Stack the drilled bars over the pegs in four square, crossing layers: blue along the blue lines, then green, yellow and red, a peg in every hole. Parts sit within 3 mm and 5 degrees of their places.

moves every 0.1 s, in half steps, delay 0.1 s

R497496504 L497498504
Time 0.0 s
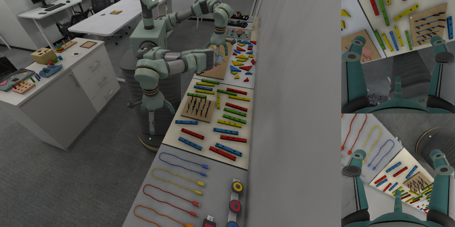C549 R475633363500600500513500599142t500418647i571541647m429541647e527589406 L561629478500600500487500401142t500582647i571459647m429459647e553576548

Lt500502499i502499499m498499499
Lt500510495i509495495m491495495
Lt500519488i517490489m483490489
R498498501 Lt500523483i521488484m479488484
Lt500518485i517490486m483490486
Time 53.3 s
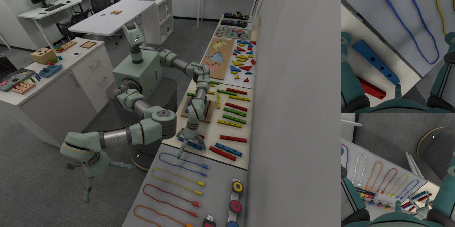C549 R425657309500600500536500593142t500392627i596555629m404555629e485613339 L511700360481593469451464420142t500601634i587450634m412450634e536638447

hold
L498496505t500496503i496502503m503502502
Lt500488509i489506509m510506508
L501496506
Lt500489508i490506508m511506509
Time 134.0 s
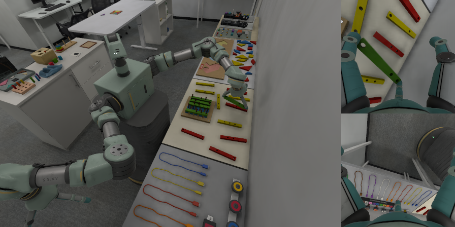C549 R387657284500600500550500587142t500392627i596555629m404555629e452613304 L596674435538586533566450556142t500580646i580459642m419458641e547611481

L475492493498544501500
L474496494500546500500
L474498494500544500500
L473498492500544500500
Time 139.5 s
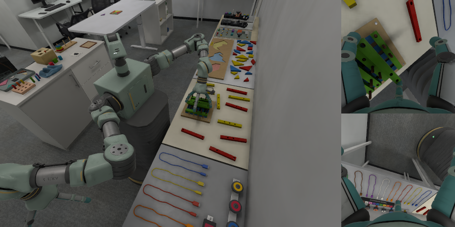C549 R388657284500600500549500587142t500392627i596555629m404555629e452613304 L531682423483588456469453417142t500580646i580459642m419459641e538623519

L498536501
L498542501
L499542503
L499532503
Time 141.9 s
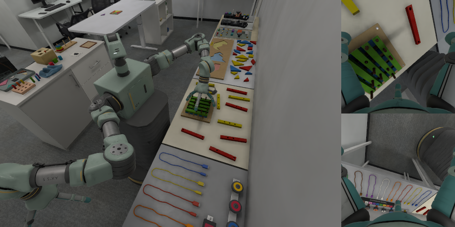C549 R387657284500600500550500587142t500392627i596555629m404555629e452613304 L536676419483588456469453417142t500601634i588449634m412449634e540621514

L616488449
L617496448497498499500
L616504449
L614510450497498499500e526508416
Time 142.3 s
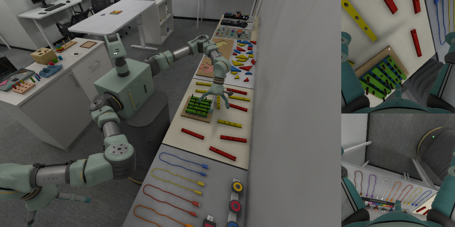C549 R388657284500600500549500587142t500392627i596555629m404555629e452613304 L560675408483588455470452418142t500601634i588449634m412449634e546621501

L607518454497498499500e524512413
L595526460497498499500
L569528472
L546524483
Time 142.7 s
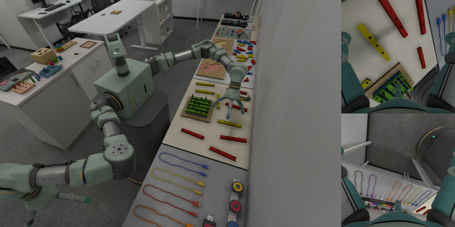C549 R388657284500600500549500587142t500392627i596555629m404555629e452613304 L577679401482587454471451418142t500601634i588449634m412449634e549624487

L521512493
L506504499
hold
hold
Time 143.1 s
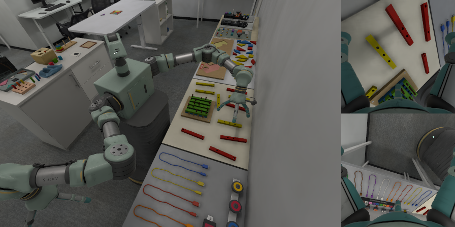C549 R387657284500600500549500587142t500392627i596555629m404555629e452613304 L581681399483587454471451418142t500601634i588449634m412449634e550625485

hold
L496506493
L490518483
L485540474497498499500
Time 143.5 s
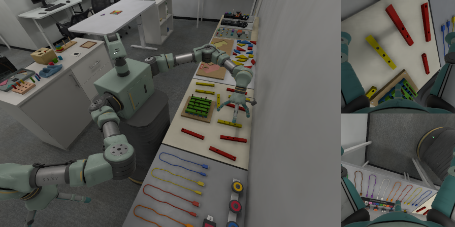C549 R387657284500600500550500587142t500392627i596555629m404555629e452613304 L580684397483587454471451418142t500601634i588449634m412449634e550626484

L483558470
L488566479
L493560488
L497544499
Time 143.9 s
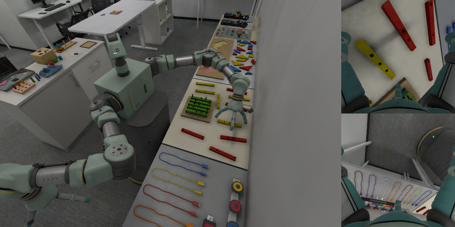C549 R388657284500600500550500587142t500392627i596555629m404555629e452613304 L578694393484587453472450418142t500601634i588449634m412449634e551632481

L497530502
hold
L499504503
hold
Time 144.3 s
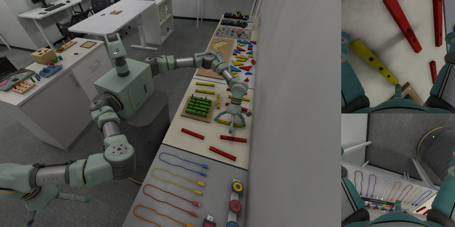C549 R387657284500600500549500587142t500392627i596555629m404555629e452613304 L578698393484586452472450418142t500601634i588449634m412449634e551635481

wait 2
Lt500496503i497502502m503502502
L497496504t500489509i490506508m510506508
L498496505t500489508
Lt500489507i489506508m511506508
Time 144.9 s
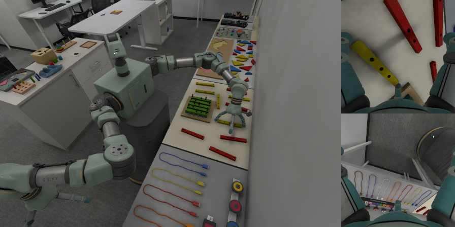C549 R387657284500600500550500587142t500392627i596555629m404555629e452613304 L578698394484586452472450418142t500594639i583452638m417452638e551635481

L500498504t500489506i499500500m500499500
L500498504
Lt500493503i500498499
Lt500505497i494502503m508503504
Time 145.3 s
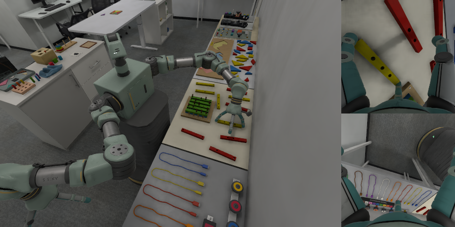C549 R387657284500600500550500587142t500392627i596555629m404555629e452613304 L579698394484587453472450418142t500582646i582454639m417453639e551635481

Lt500503498i489505506m512506507
Lt500499500i485508508m516509508
Li485507507m516508507
hold
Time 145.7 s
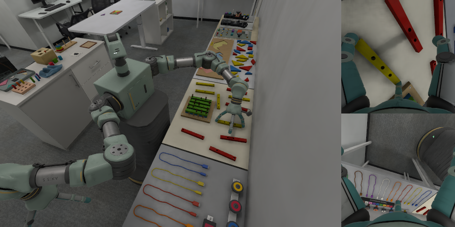C549 R387657284500600500550500587142t500392627i596555629m404555629e452613304 L579698394484587453472450418142t500583645i581457641m419458641e551635482

Lm515504506
L497490504
L497474504
L496446505500502500500
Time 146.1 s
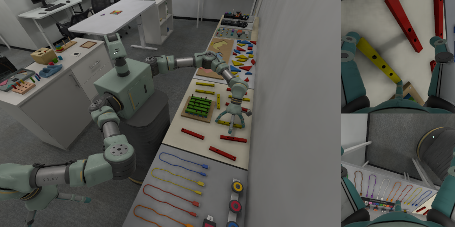C549 R388657284500600500549500587142t500392627i596555629m404555629e452613304 L579698394484587453472450418142t500580646i581458641m420460642e551634482

L491416505500506500500
L480400514500514500500
L463402523500526500500
L448422534500534500500
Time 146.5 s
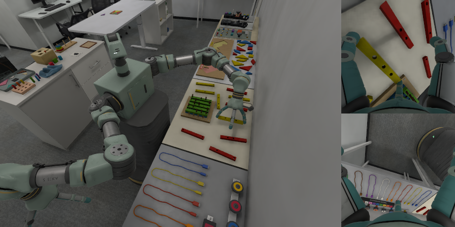C549 R388657284500600500549500587142t500392627i596555629m404555629e452613304 L577683396481587453467450420142t500580646i581458641m420460642e550626484

L440444541501540502500
L439466546501544502500
L437482547501546502500e494482517
L439492546500546500500
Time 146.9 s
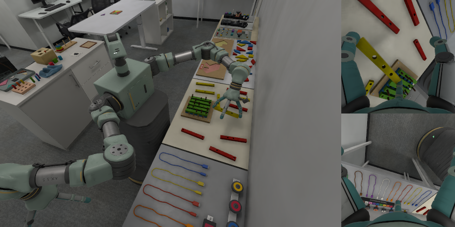C549 R387657284500600500550500587142t500392627i596555629m404555629e452613304 L566674403470587460448450431142t500580646i581459641m420460642e549621489

L439496546502544499500
L440496548502544499500
L441498549502544499500
L441498549501544502500
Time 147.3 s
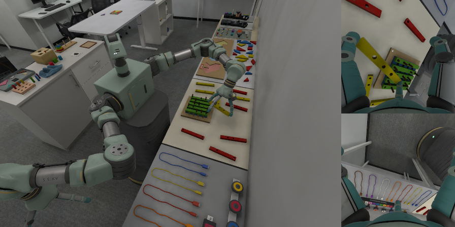C549 R387657284500600500550500587142t500392627i596555629m404555629e452613304 L553673413460587472428451451142t500580646i581459641m420460642e547619494

L442498549501544502500
L443498550500546500500
L443498550502546499500
L444498552502544499500
